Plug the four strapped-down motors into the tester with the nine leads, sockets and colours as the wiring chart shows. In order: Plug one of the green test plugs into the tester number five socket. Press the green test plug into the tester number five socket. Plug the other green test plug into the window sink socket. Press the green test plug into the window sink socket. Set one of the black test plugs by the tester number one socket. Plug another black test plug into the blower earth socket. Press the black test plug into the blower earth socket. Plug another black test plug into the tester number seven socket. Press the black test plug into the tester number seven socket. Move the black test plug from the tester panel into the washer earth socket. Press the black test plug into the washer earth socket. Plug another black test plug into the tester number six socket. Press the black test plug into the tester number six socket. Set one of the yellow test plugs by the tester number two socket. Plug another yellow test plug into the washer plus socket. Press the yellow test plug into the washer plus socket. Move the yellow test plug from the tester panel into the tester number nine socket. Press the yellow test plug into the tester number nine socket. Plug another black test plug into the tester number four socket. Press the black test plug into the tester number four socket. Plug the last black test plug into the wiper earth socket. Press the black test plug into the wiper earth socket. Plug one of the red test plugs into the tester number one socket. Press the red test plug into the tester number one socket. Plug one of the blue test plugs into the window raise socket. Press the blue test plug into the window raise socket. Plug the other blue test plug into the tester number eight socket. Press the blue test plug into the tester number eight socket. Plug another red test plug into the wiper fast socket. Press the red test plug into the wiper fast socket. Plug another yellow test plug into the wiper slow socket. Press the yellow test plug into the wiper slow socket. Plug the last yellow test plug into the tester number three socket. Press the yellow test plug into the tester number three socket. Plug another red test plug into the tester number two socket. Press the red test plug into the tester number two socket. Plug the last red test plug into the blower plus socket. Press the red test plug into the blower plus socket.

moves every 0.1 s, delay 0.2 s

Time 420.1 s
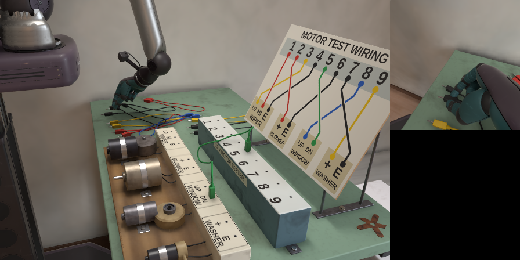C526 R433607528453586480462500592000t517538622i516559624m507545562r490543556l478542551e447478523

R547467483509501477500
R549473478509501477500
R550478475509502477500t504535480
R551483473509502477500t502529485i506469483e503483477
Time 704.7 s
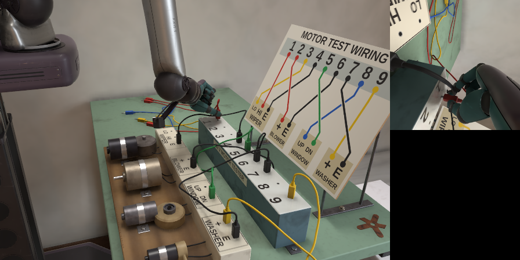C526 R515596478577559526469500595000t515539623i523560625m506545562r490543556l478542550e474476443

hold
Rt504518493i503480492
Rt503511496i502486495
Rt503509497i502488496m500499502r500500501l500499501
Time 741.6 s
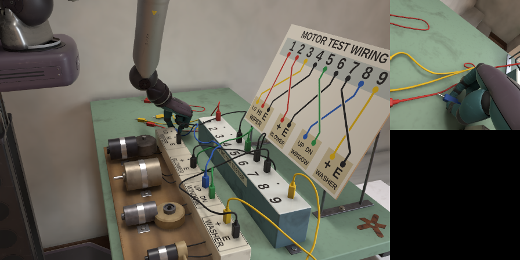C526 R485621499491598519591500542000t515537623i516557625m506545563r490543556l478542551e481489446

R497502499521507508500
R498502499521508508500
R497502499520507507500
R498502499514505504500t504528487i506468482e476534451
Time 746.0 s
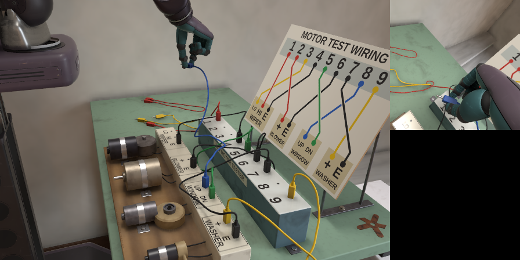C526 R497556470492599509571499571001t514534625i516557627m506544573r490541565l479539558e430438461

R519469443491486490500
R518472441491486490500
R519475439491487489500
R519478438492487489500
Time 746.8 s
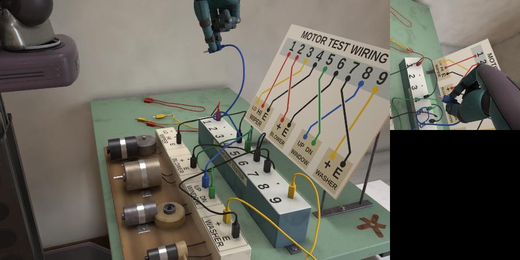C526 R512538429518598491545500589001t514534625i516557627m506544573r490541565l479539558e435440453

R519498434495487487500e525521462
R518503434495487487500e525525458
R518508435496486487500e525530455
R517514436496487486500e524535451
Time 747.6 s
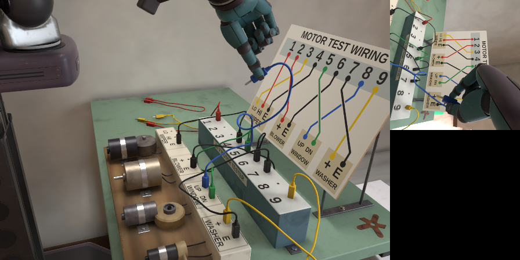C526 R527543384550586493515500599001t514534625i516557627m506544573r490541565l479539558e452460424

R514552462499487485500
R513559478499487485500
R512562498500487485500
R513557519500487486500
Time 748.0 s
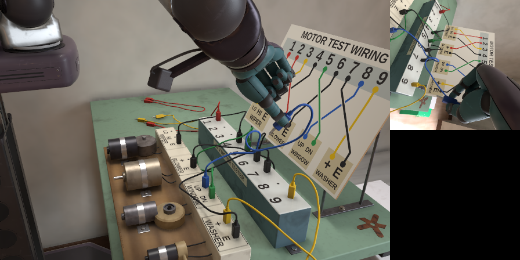C526 R533559370564577501499500600001t514534625i516557627m506544573r490541565l479539558e457481407

R513546538501487486500
R513535551501487486500e509513501
R511529556502488487500
R509529552502488488500
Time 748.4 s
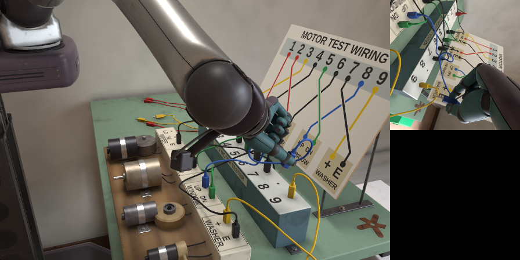C526 R538576381575565513484500599001t514534625i516557627m506544573r490541565l479539558e460492404

R507532542503489489500
R505532529502492491500
R502529517502495495500
R501522509
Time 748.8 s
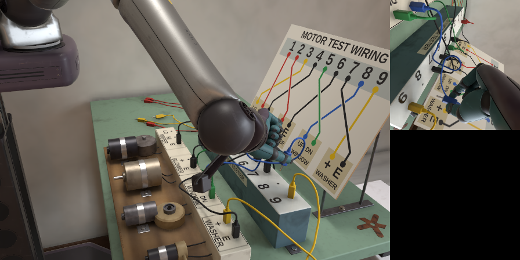C526 R542587396580555524471500596001t514534625i516557627m506544573r490541565l479539558e463498405

R499512504500499499500
R499505502
hold
hold
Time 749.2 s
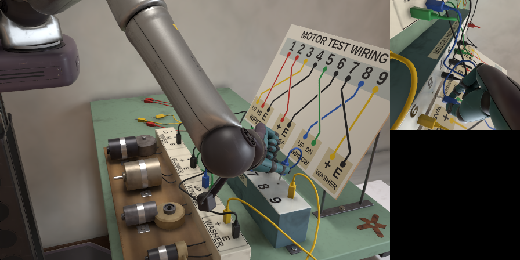C526 R542592398581553526469500595001t514534625i516557627m506544573r490541565l479539558e465503404

R499499500
hold
R499501500504500502500
R500503501508500503500
R500505501508500502500
R500504501505500501500
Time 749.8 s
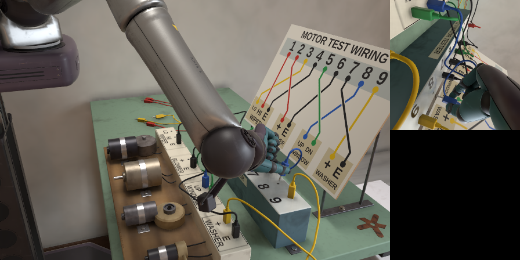C526 R542593398580553527469498595001t514534625i516557627m506544573r490541565l479539558e465505404

R499504501
R498505501
hold
R499502500
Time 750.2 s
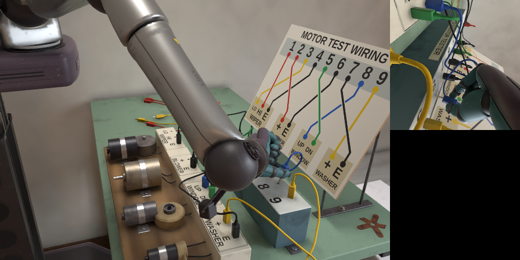C526 R542595399579553531469491595001t514534625i516557627m506544573r490541565l479539558e465509403

hold
hold
hold
R497500500
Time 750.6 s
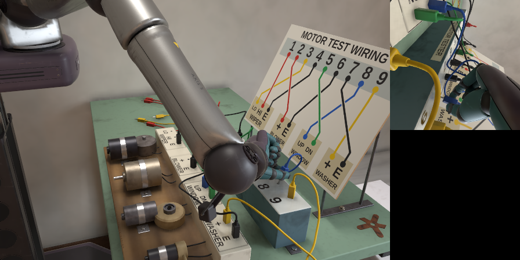C526 R542596399579553531469491595001t514534625i516557627m506544573r490541565l479539558e465510403

R495500499
R494500499
R493499499
R494499499
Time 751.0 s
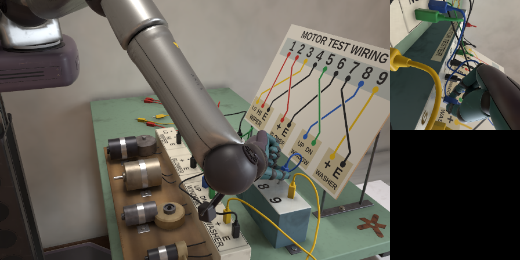C526 R542596398579553531469491595001t513534625i516558627m506544573r490541565l479539558e465510403

R494499499
hold
hold
hold
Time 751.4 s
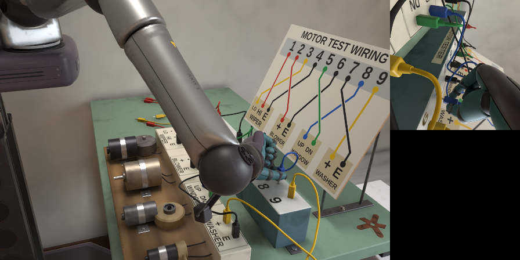C526 R540596398579553531469491595001t513534625i516557627m506544573r490541565l479539558e464509402

hold
hold
R498499501
R498499502
hold
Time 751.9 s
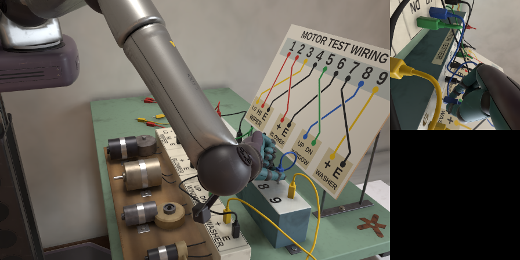C526 R540596398579553531469491595001t514534625i516557627m506544573r490541565l479539558e464509402

hold
hold
Rt503506499i501493498
Rt503514496i502485495m500500499r500500499l500501499
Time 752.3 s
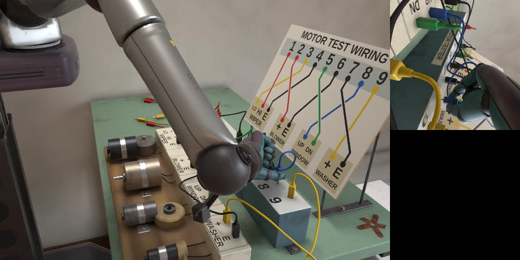C526 R540596398579553531469492595001t513534625i516557627m506544573r490541565l479539558e464508402

R499500500t504523492i504477491m500500497r500500497l500501498
R499501500t505529488i506471486l501500497
R499501499m500500497r500500497l501501498
R499502500m500500497r500500497l501501498
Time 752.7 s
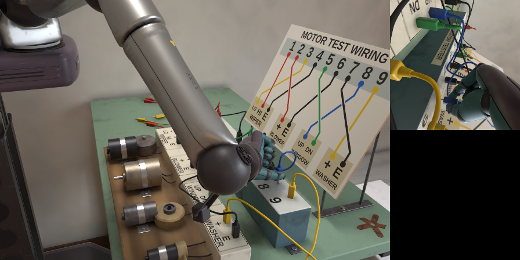C526 R540596398579553531469491595000t514535625i516556626m506544571r490541563l478540557e464509402

R499502500m500500497l500500498
R499503500m500500497r500500497l500500498
R499503500
R499504500m500500497r500501497l500501498
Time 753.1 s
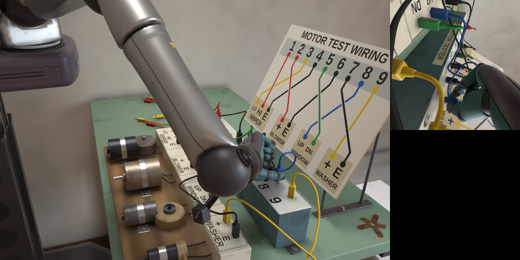C526 R540596398579553531469491595000t513536625i516556626m506544567r490541560l479540554e464510402

hold
hold
Rt506528488m500501498r499501499l500501499
hold
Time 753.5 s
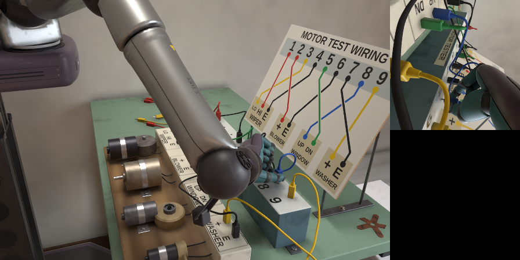C526 R540597398579552531469491595000t513536625i516556626m507544564r490541557l479541552e464510402

hold
Rt503514496i503485495
R498500501t500499500i500499500m500499501r501500500l500499500
Rt500498500i500502500
R499498501t500496500i499503499
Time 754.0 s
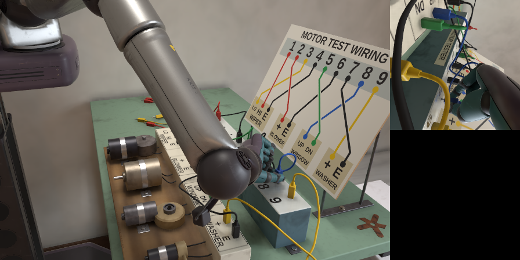C526 R540597398579552531469491595001t513535625i516558627m507545563r490542556l478542551e464510402

R500492502t501494500i499507499m500500502r500499502l501500501
R501485502t502495499i499506498m500498504r500497503l501499503
R502482502t502499499i500503499m500499507r499499506e497487500
R502484502t501502500i500499500m500500505r499499504l500499506
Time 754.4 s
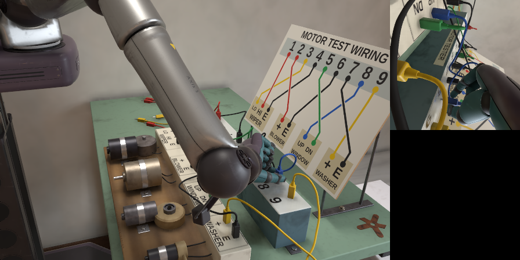C526 R540595398579553530469492595009t514530625i515563626m507544566r491541558l478541552e464508403

R501489501m500500503r500500503l500499504
Rm500500502r500500502l500499504
Rm500500502r500500502l500500502
Rm500500502r500500502
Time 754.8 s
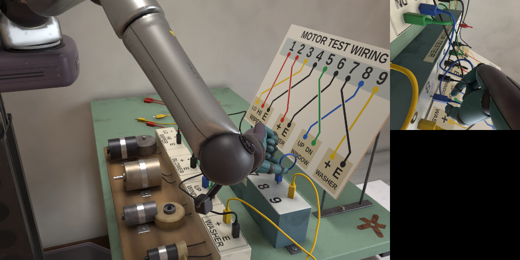C526 R541591398579553530469491595006t515531625i515562626m507543571r490540563l478539558e464505403

Rm500500502r500500502l501500501
Rm499501502r500500502
Rt501506500i501494500
hold
Rt500506500i501494500
Rt500506500i501494500
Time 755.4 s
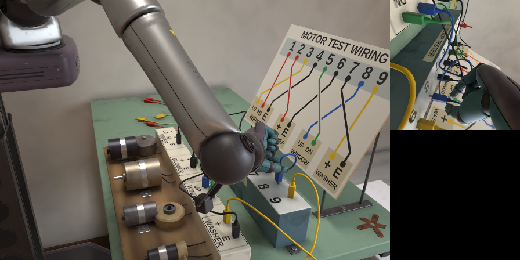C526 R541591398579553531469491595001t515535625i516558626m506544574r490540566l479539560e464505403

Rt500506500i501494500
Rt500502499i500496499
Rt501511496i502488496m500500499r500500499l500500499
R499500501t502518493i503482493m501500497r500500497l500500497
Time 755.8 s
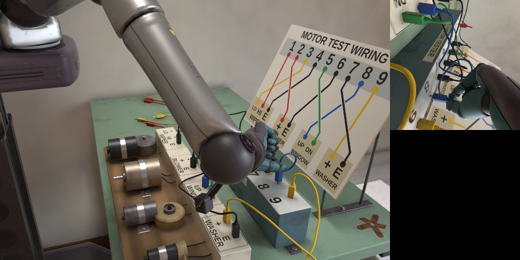C526 R541591398579553531469491595000t515538626i516555627m506544574r490540566l479539560e464505403

Rt502521492i504479491
Rm500500497r500500497
Rm500500497r500500497l501501497
Rt502517494i503482493m500500497
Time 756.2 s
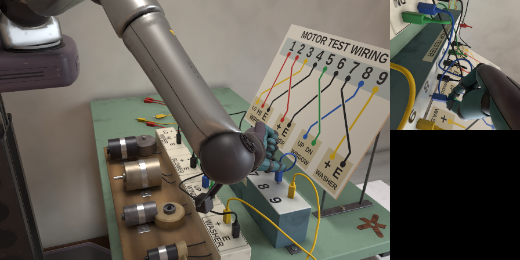C526 R541591398579553531469491595000t514540625i516554626m507544571r490540563l479539557e464505403

R499502500t502512497i502488496m500500497r500500497
R499505500t502510497i502489497m500500497r500501497l500500498
R499507499t502512496i501487495m500500497l500500498
R499509499t502514495i502484494m500500497r500501498l500500498
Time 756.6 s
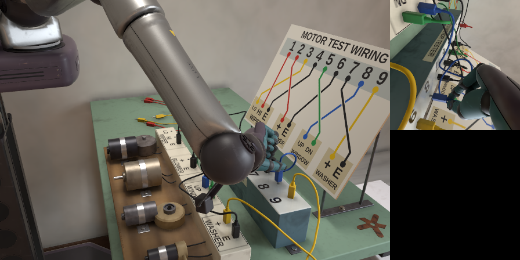C526 R541592398579552531469491595000t514540625i516555627m506544567r490540559l479540554e464506403

R499510499t503515495i503482494m500500497r500501498l500501498
R499510500t504516494i503480493m500501498
R499510500t506518494i504478492m500501498r499501499
R498511501t506518493i504477491r499501499l500501499
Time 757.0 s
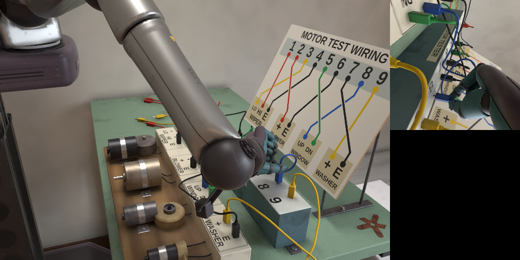C526 R541593398580552531469491595000t511541624i516556627m506544564r490541557l479541551e464508402

R498511500r499502499
Rt506519493
hold
R499508501
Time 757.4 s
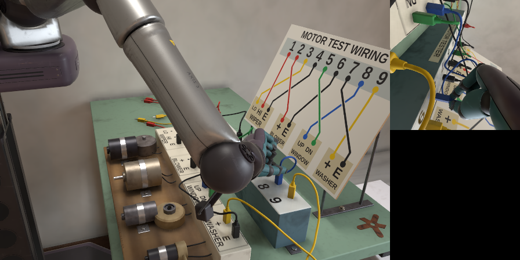C526 R541594398580552531469491595000t510541624i516556627m506545563r490543556l478542551e464509402

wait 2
R499504501t506516494i504480492m500500501r500500501l500500501
R498501501t506505497i502491496m500499505r500500503l500500503
R498499502t505493500i500503499m500499509r500498507l501498506
R498498502t504489501i499508499m500499509r500498508l501497507
R498497501t504489501i499509499l501498505
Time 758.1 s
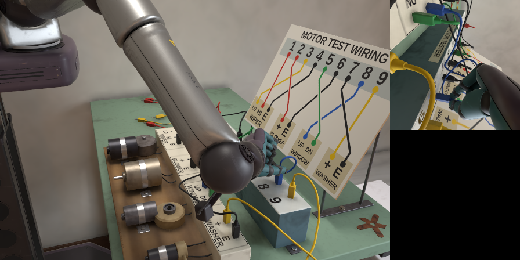C526 R541594398580552531469491595000t511540624i516556626m506544566r490543558l478542552e464508402

Rt502491500m500500503r500499503l501499503
R498497501t501498500i500502500m500500502r500500502l500500502
R495497500t500501500l500500501
R484488496r500500501
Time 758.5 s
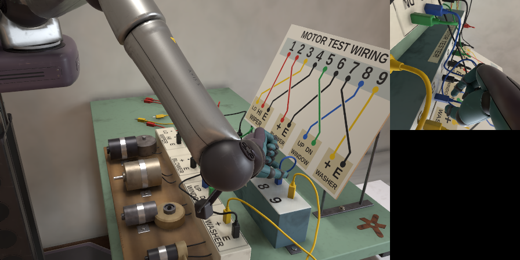C526 R541594398579553531469491595010t515528624i515564625m506544573r490541565l479539559e464507402

R472477494499501501500
R465463501498503506500
R463455514496506513500
R465458533495508518500e489421535
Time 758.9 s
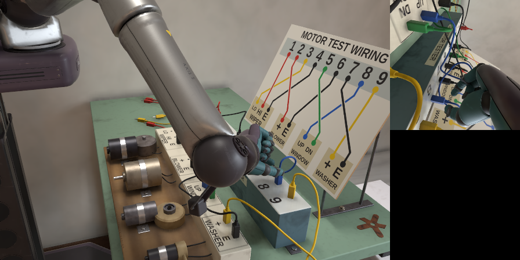C526 R535589397579553530470492595009t515530625i515564625m506544574r490541566l478539560e461498403

R467467548494509520500e490425545
R468478558495508521500e491436550
R468485562495508522500e492446552
R468490563496509522500e491454552
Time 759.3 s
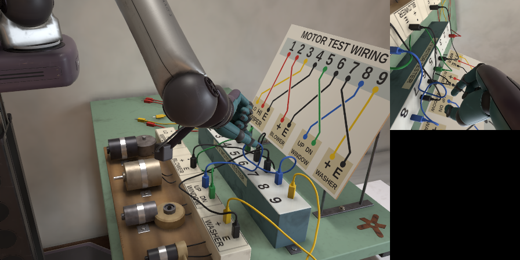C526 R524577407569570519481493598009t515530625i515564625m506544574r490541566l478539560e458472416

R469493564496509522500e490460551
R469495564497509522500
R469496564498508522500
R469497563498509522500
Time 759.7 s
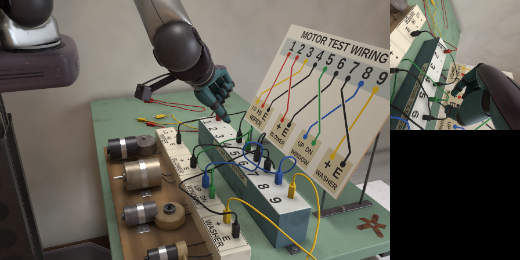C526 R512574428551586508493495600009t515530625i515564625m506544574r490541566l478539560e454457434

R469497563499509522500
R469498562500509522500
R469499562501508522500
R470502561501508522500
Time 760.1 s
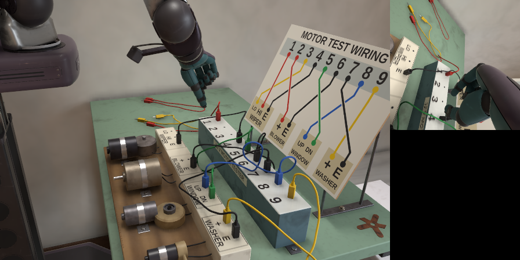C526 R501574450528596502505497600009t515530625i515564625m506544574r490541566l478539560e450450449

R470504561502508522500e497495527
R470507561502509522500e501499523
R470511560503509522500
R471516559504509521500
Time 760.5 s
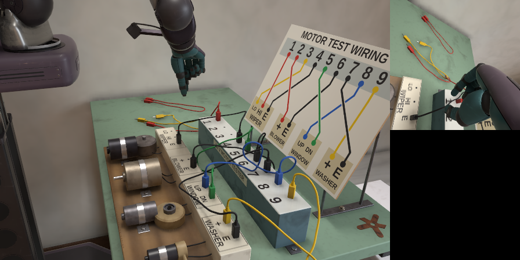C526 R490575471502600502515498599009t515530625i515564625m506544574r490541566l478539560e449447459

R472522557505508521500
R474530553505508521500
R476539547506508521500
R480549540506509521500
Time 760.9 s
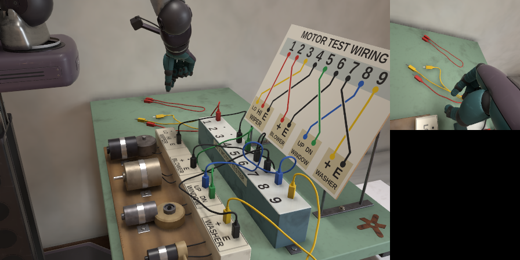C526 R479581491477597507526499597009t515530625i515564625m506544574r490541566l478539560e456452466

R483556532507509520500
R487559525508508519500e552568498
R490557519508508517500e546571494
R493551512507507515500e536565492
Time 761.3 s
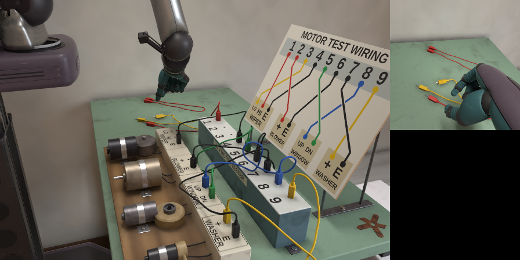C526 R472598505455588516535501594009t515530625i515564625m506544574r490541566l478539560e473471469

R495542507506506512500
R497527503
R498513501502502503500
hold
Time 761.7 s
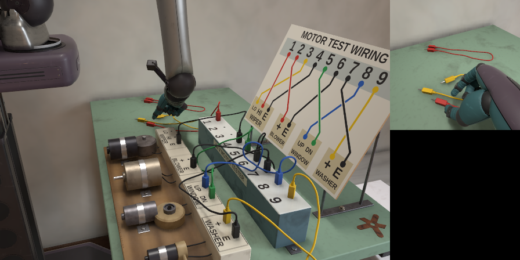C526 R469614510442577527542500591009t515530625i515564625m506544574r490541566l478539560e483491466

hold
hold
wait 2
R500500498
hold
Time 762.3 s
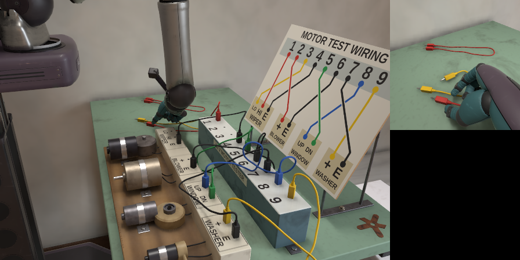C526 R469616510441575528543500590009t515530625i515564625m506544574r490541566l478539560e484492466

hold
hold
hold
R492502506
R486505512
